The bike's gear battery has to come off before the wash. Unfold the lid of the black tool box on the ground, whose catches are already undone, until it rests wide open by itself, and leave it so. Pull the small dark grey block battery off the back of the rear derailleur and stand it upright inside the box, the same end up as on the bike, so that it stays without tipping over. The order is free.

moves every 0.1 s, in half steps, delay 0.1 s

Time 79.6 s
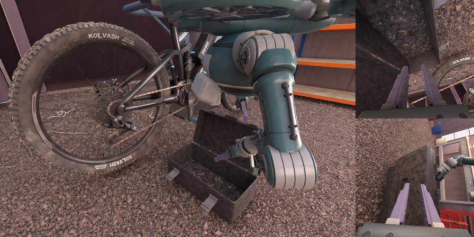C525 R592597460485539409465412468024e567530512 L546618404460573556411485457030e555557320

hold
hold
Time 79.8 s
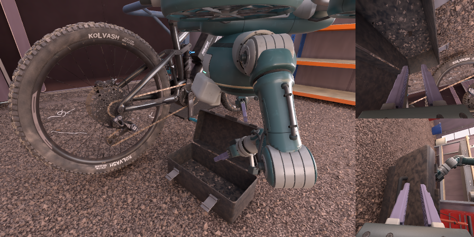C525 R592597460485539409465412468024e567530512 L546618404460573555411485456030e555557320

hold
hold
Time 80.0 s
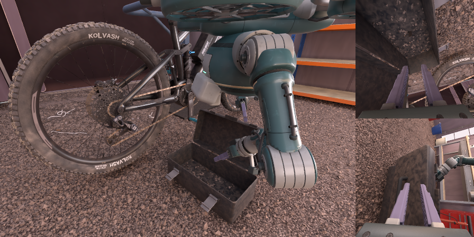C525 R592597460485539409465412468024e567530512 L546618404460573555411485456030e555557320

hold
hold
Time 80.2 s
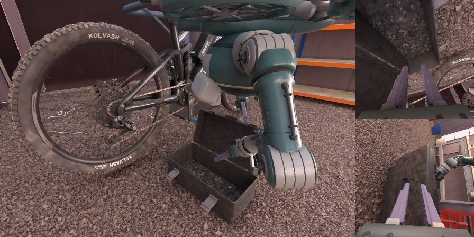C525 R592597460485539409465412468024e567530512 L546618404460573555411485456030e555557320

hold
hold
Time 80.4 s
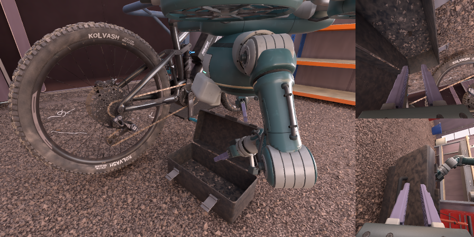C525 R592597460485539409465412468024e567530512 L546618404460573555411485456030e555557320

done
